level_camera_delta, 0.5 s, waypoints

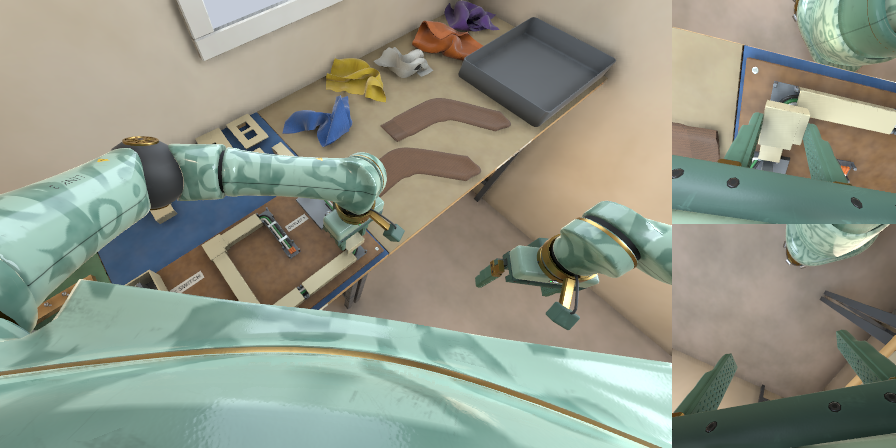R 330 531 141, 0 100 -1, -99 0 14, 110. L 33 578 260, 0 100 0, -78 0 -62, 45. Base. Camera 645, 0 89 45, 100 0 0

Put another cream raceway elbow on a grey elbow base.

R500500500 L512505485500499501490 B500500500
